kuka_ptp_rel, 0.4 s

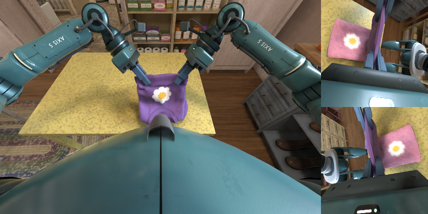R joints 67 37 -58 101 -73 87 156, 413 -58 987, -25 58 -78, 95 1 -31, 8. L joints 73 38 -66 101 -70 82 156, 411 49 985, -26 -57 -78, -95 1 31, 8. Torso joints 366. Base. Head 0 56. Camera 100 0 1281, 56 0 -83, 0 -100 0

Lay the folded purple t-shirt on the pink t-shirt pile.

R: PTP_REL {A1 -0.16, A2 -1.93, A3 -0.78, A4 -5.20, A5 0.76, A6 1.25, A7 -2.37}
R: GRIP(4.8)
L: PTP_REL {A1 -0.53, A2 -1.98, A3 -0.69, A4 -5.15, A5 0.92, A6 1.43, A7 -2.31}
L: GRIP(4.0)
